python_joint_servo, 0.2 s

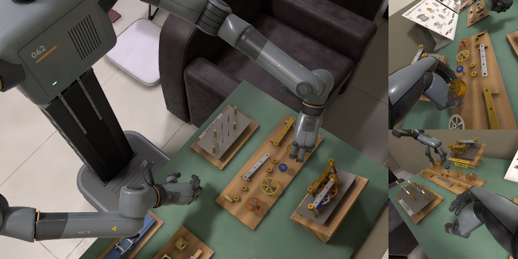R joints 30 46 -63 88 -91 29 -166, 440 20 63, -39 55 -74, 90 41 -16, 30, tips 17 23 123, 26 70 125, 6 70 125, -15 71 121. L joints 34 39 -21 60 82 -67 -64, 638 310 67, 2 -4 -100, -48 88 -4, 41, tips 17 -17 124, 26 -75 125, 6 -75 125, -13 -42 57. Torso joints 807. Base. Camera 793 -230 1158, -35 32 -88, 75 66 -7
right.servo_j([0.530, 0.799, -1.094, 1.542, -1.583, 0.510, -2.903])
right.gripper.move(0.030)
right.move_thumb(0.017, 0.023, 0.123)
right.move_index(0.026, 0.070, 0.125)
right.move_middle(0.006, 0.070, 0.125)
right.move_ring(-0.015, 0.071, 0.121)
left.servo_j([0.595, 0.682, -0.373, 1.052, 1.424, -1.162, -1.122])
left.gripper.move(0.041)
left.move_thumb(0.017, -0.017, 0.124)
left.move_index(0.026, -0.075, 0.125)
left.move_middle(0.006, -0.075, 0.125)
left.move_ring(-0.013, -0.042, 0.057)
torso.move(0.807)
base.move(0.000, 0.000, 0.000)

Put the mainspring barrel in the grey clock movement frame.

right.servo_j([0.530, 0.800, -1.095, 1.543, -1.584, 0.509, -2.901])
right.move_index(0.026, 0.069, 0.125)
right.move_ring(-0.015, 0.070, 0.121)
left.servo_j([0.595, 0.684, -0.371, 1.055, 1.425, -1.164, -1.121])
left.gripper.move(0.026)
left.move_thumb(0.018, -0.029, 0.122)
left.move_index(0.025, -0.069, 0.124)
left.move_middle(0.006, -0.069, 0.123)
left.move_ring(-0.013, -0.041, 0.057)
base.move(0.000, 0.000, 0.001)
